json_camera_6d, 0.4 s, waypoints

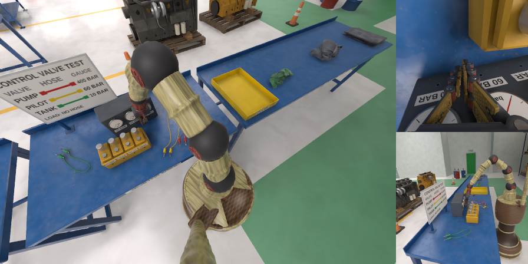R -380 -70 923, -26 40 88, -83 37 -41, 3. Base. Camera 822, 0 -50 -87
{"arm": {"position": [-0.380, -0.070, 0.923], "rotation": [0.490, 0.839, -0.237, -0.834, 0.371, -0.409], "gripper": 0.003}, "base": [0.000, 0.000, 0.000]}

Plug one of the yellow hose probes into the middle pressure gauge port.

{"arm": {"position": [-0.376, -0.071, 0.898], "rotation": [0.501, 0.835, -0.229, -0.832, 0.392, -0.393], "gripper": 0.005}, "base": [0.000, 0.000, 0.000]}
